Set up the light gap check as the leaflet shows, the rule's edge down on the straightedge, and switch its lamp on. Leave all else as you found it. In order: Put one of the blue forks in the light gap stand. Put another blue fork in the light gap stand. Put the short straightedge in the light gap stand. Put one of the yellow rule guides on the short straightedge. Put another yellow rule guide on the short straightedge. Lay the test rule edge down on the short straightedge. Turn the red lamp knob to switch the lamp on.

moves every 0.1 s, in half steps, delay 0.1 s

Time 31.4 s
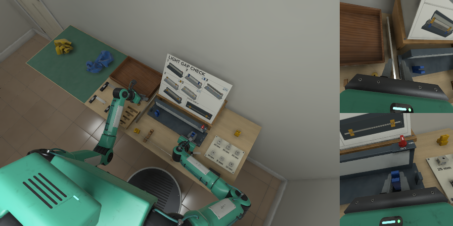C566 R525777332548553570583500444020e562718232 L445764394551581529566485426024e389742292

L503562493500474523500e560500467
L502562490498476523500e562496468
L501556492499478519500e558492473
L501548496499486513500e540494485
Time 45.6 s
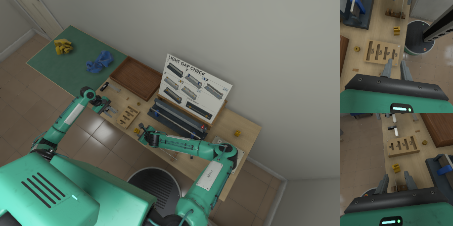C566 R435766334441572537552498586045e549691285 L388757362537589474443500418024e317717298

R468520526497470501500e428398597
R475520520497478501500
R481520516498486499500
R489512506500492500500 L501498496
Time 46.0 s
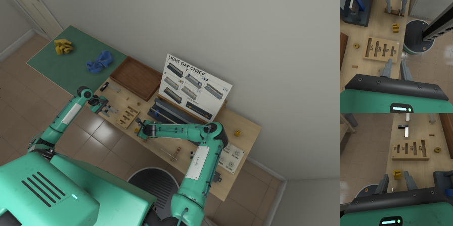C566 R429770339436572526537500593045e538677299 L386757362537589474443500418024e317716298

hold
hold
hold
hold
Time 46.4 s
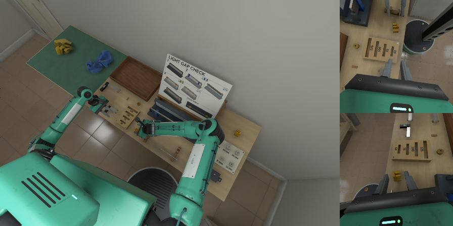C566 R428771340435572525535500594045e534674302 L386757362536589474443500418024e317716298

hold
R501500496 L501498496
R502500494 L503498497
hold
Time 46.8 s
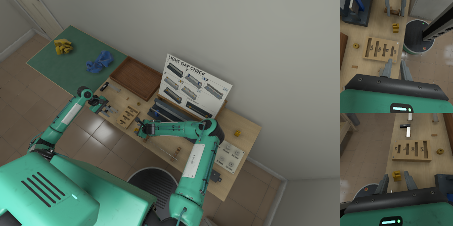C566 R428772340435572525535500594045e534674302 L386757362537589474443500418024e317716298

hold
hold
R487500489504504500500
R479502483510510497500
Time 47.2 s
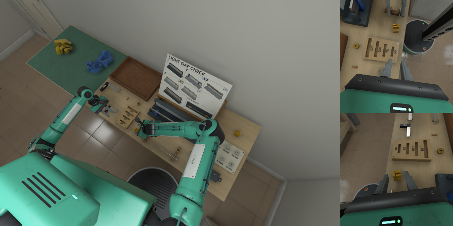C566 R428772340435572526536499593045e535678300 L387757362537589474443500418024e317717298

R478510485505510493500
R484516496497506490500
R493526508494496498500
R504538517495490507500
